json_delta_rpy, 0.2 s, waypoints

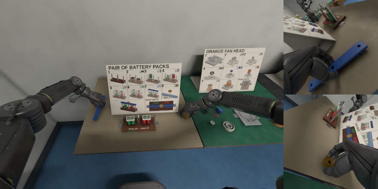R 474 -299 16, 0 0 -100, 23 97 0, 25, tips 13 21 104, 20 58 105, 5 59 105, -8 34 54, -17 33 49. L 584 242 17, 0 0 -100, 11 99 0, 20, tips 13 -24 104, 20 -56 105, 5 -57 105, -8 -34 53, -18 -33 49. Base. Camera 134 -6 601, 67 -4 -74, -7 -100 0

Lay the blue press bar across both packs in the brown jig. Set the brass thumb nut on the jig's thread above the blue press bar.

{"right": {"position": {"x": -4.0, "y": 3.8, "z": 25.2}, "rotation": {"roll": 0.0, "pitch": 0.1, "yaw": -2.0}, "grip": 0.11, "thumb": {"thumb_x": 1.1, "thumb_y": 10.0, "thumb_z": -2.2}, "index": {"index_x": -0.9, "index_y": -5.9, "index_z": -1.4}, "middle": {"middle_x": 0.0, "middle_y": -5.6, "middle_z": -1.7}, "ring": {"ring_x": 0.0, "ring_y": 0.0, "ring_z": -2.1}, "little": {"little_x": 0.5, "little_y": 0.0, "little_z": -1.9}}, "left": {"position": {"x": -4.1, "y": -0.1, "z": 23.1}, "rotation": {"roll": 0.0, "pitch": 0.1, "yaw": 2.0}, "grip": 0.06, "thumb": {"thumb_x": 1.0, "thumb_y": -10.0, "thumb_z": -2.9}, "index": {"index_x": -0.9, "index_y": 7.0, "index_z": -2.0}, "middle": {"middle_x": -0.5, "middle_y": 4.7, "middle_z": -1.8}, "ring": {"ring_x": -0.1, "ring_y": 0.3, "ring_z": -1.1}, "little": {"little_x": 1.1, "little_y": 0.0, "little_z": -1.9}}, "base": {"forward": 0.1, "left": -0.1, "turn_left": 0.0}}
